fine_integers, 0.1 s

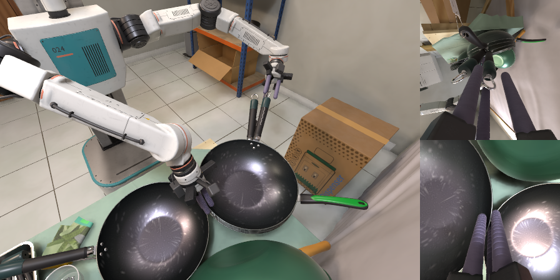R 810 88 118, 41 12 -90, 79 -54 29, 13. L 611 564 204, 52 -78 -34, 85 53 7, 41. Camera 1013 -45 668, -55 40 -73, 61 80 -1
81031,8828,11785,25939,14437,6497,1304,61137,56417,20417,10017,16947,-6050,4113

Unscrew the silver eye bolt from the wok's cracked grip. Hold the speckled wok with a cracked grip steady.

80981,8825,11584,25740,14621,6348,47,61198,56499,20172,11901,15443,-4403,113
